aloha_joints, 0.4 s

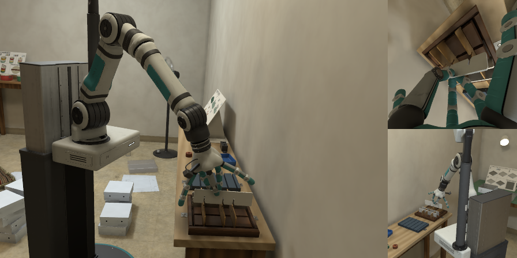R joints 17 20 111 24 33 -146, 613 -112 111, 35 13 -93, -36 93 -1, 3, tips 0 -6 145, 112 -36 129, 7 9 146, -7 10 146, -112 -36 129. Torso joints 596. Base. Camera 798 -960 551, -30 92 -27, 94 33 7
[0.300, 0.346, 1.944, 0.417, 0.584, -2.555, 0.02, 0.000, -0.006, 0.145, 0.112, -0.036, 0.129, 0.007, 0.009, 0.146, -0.007, 0.010, 0.146, -0.112, -0.036, 0.129, 0.596, 0.000, 0.000, 0.000]

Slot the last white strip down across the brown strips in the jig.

[0.324, 0.365, 1.933, 0.494, 0.611, -2.630, 0.00, 0.000, 0.001, 0.141, 0.112, -0.036, 0.129, 0.003, 0.005, 0.143, -0.004, 0.005, 0.143, -0.112, -0.036, 0.129, 0.596, 0.000, 0.000, 0.000]
